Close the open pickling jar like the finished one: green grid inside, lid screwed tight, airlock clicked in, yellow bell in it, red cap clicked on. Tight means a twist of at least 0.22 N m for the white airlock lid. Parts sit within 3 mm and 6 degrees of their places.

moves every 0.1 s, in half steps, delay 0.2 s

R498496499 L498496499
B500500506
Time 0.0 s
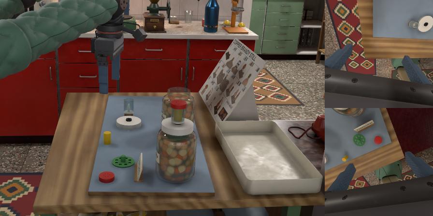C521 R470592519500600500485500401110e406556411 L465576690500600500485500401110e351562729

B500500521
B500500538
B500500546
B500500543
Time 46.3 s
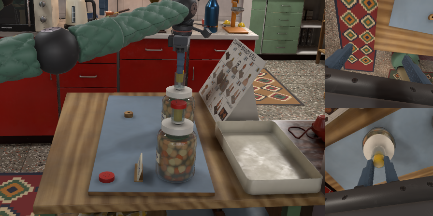C521 R521607606500600500485500401023e434567513 L443576714500600500499500400110e324561736

hold
hold
hold
hold
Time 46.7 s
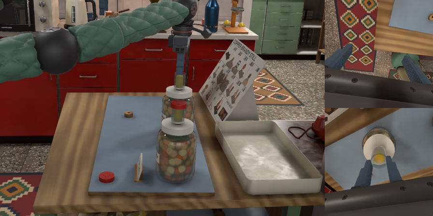C521 R521607606500600500485500401031e434568513 L443576714500600500499500400110e324561736

hold
R495496495
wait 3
R495480495
R491464488502500500540
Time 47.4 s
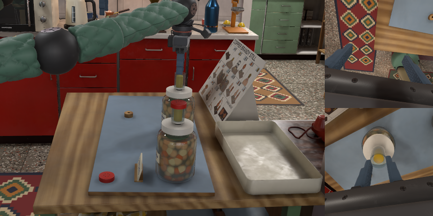C521 R520607606500600500485500401031e434568513 L443576714500600500499500400110e324561736

R477458466502500500540
R461468440500500500535
R449488416
R442510405
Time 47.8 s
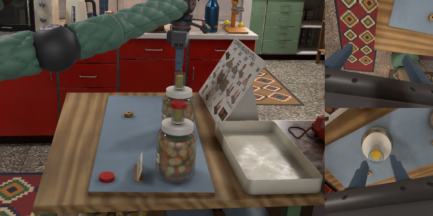C521 R518602603500600500485500401059e435565508 L443576714500600500499500400110e325561736

R437528400
R438536404
R438542406
R439544408
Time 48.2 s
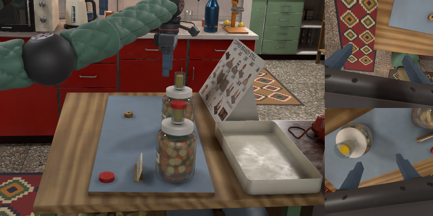C521 R507603586501600500485500401072e437566480 L443576713500600500499500400110e324561736

R439550408
R440552405e485534405
R443554409e480530408
R443556411
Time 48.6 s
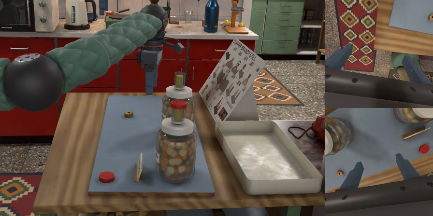C521 R495613567501600500485500401072e435572455 L443576714500600500499500400110e324561736

R442562413
R444562413
R444566415
R447566418
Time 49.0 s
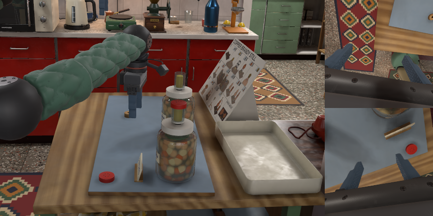C521 R484625549500600500485500401072e429577434 L443576714500600500499500400110e324561736

R448572422
R453574423
R460572436
R467566450
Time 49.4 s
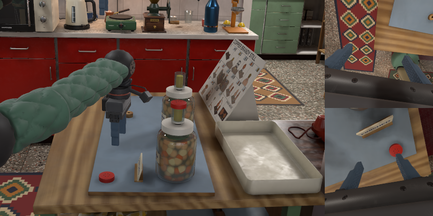C521 R473639532500600500485500401072e421585416 L443576714500600500499500400110e324561736

R479550472
R490532486
R497514495
hold
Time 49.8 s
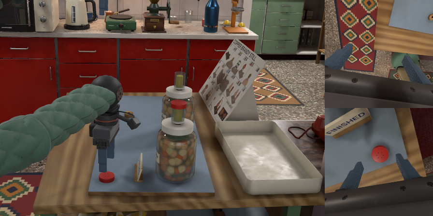C521 R467653522500600500485500401072e415593406 L443576714500600500499500400110e324561736

hold
hold
hold
hold
R500498500
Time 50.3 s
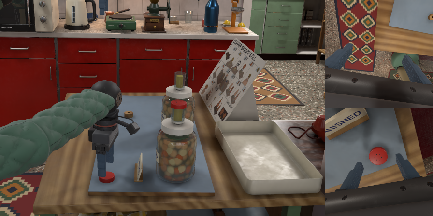C521 R466655521500600500485500401072e414594406 L443576714500600500499500400110e324561736

hold
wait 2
R500508498e506500509
R500520498
R498530500
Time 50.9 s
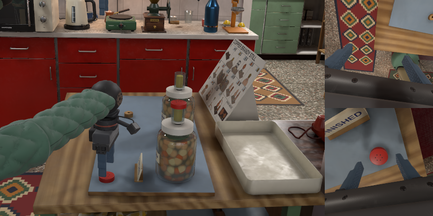C521 R467656521500600500485500401072e415594406 L443576714500600500499500400110e324561736

R498530500
R498522499
R498512499
R498506499
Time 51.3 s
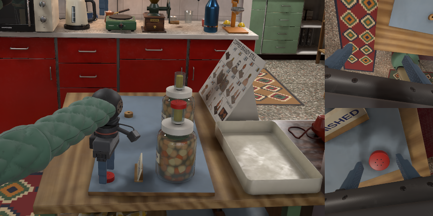C521 R467662522500600500485500401072e415595407 L443576714500600500499500400110e324561736

hold
hold
R500496498500500500460
R500496498500500500460
R498496499500500500460
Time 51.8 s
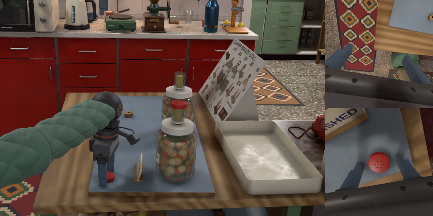C521 R467663522500600500485500401072e415597407 L443576714500600500499500400110e324561736

R498498499500500500460
R498498499502500500460
R498498499502500500490
R498498499500500500490
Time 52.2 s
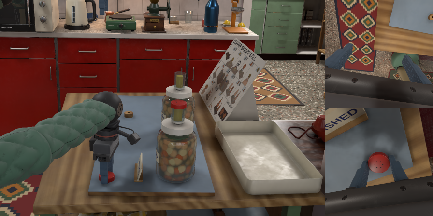C521 R467663521500600500485500401044e415596407 L443576714500600500499500400110e324561736

R498498499500500500490
hold
hold
hold
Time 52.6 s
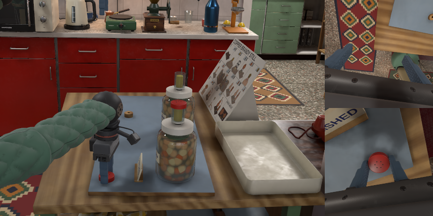C521 R467663522500600500485500401044e415597407 L443576714500600500499500400110e324561736

hold
R500480502
R504458509
R517430529
R530416548
R540412562
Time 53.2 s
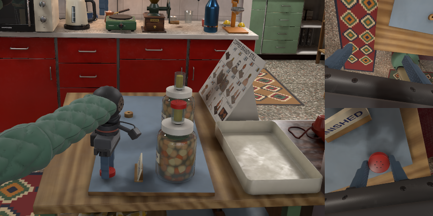C521 R468658523500600500485500401044e415595407 L443576714500600500499500400110e324561736

R544414572
R545420574500500498500
R547422575e542462591
R547426577e539462593
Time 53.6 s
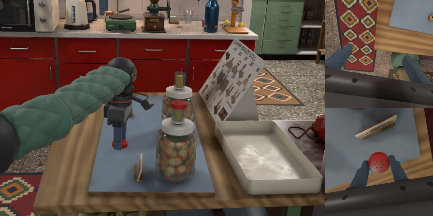C521 R477641537499600500485500401044e423588419 L443576714500600500499500400110e324561736

R550426580
R551430582
R551432582
R550434580
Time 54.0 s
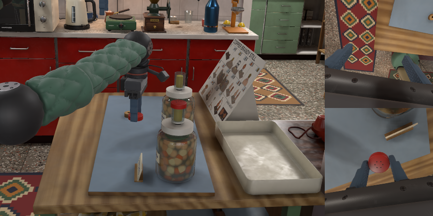C521 R487626553500600500485500401044e430579437 L443576714500600500499500400110e324561736

R553434584
R553440584
R554442588
R554446588
